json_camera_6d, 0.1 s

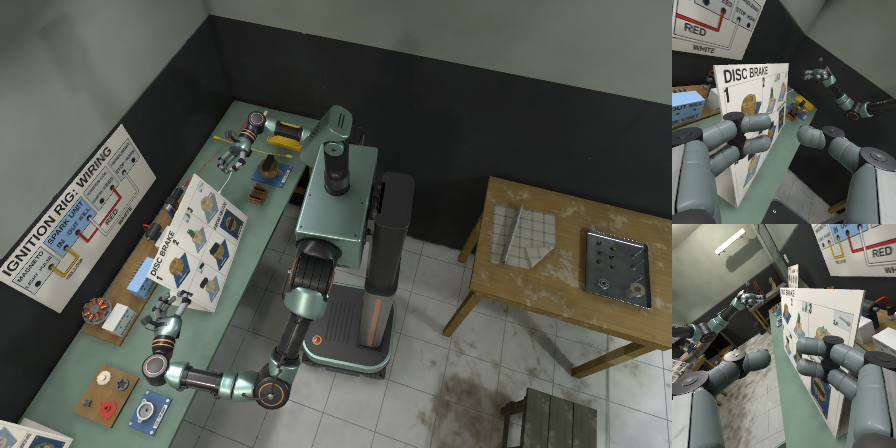R -401 -192 1478, -40 85 -35, -76 -9 64, 23, tips 0 -21 130, 12 19 131, -12 19 131. L -491 212 1236, -4 -78 63, 86 -34 -37, 23, tips 0 21 129, 12 -20 130, -12 -20 130. Base. Camera 1433, -1 -52 -85
{"right": {"position": [-0.401, -0.192, 1.478], "rotation": [-0.506, -0.525, -0.684, -0.765, -0.094, 0.638], "gripper": 0.023, "thumb": [0.000, -0.021, 0.130], "index": [0.012, 0.019, 0.131], "middle": [-0.012, 0.019, 0.131]}, "left": {"position": [-0.491, 0.212, 1.236], "rotation": [-0.507, -0.525, -0.684, 0.861, -0.345, -0.373], "gripper": 0.023, "thumb": [0.000, 0.021, 0.129], "index": [0.012, -0.020, 0.130], "middle": [-0.012, -0.020, 0.130]}, "base": [0.000, 0.000, 0.000]}

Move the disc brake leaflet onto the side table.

{"right": {"position": [-0.404, -0.191, 1.483], "rotation": [-0.507, -0.525, -0.684, -0.764, -0.094, 0.638], "gripper": 0.023, "thumb": [0.000, -0.021, 0.130], "index": [0.012, 0.019, 0.131], "middle": [-0.012, 0.019, 0.131]}, "left": {"position": [-0.493, 0.214, 1.239], "rotation": [-0.506, -0.526, -0.684, 0.862, -0.345, -0.373], "gripper": 0.023, "thumb": [0.000, 0.021, 0.128], "index": [0.012, -0.020, 0.130], "middle": [-0.012, -0.020, 0.130]}, "base": [0.000, 0.000, 0.000]}
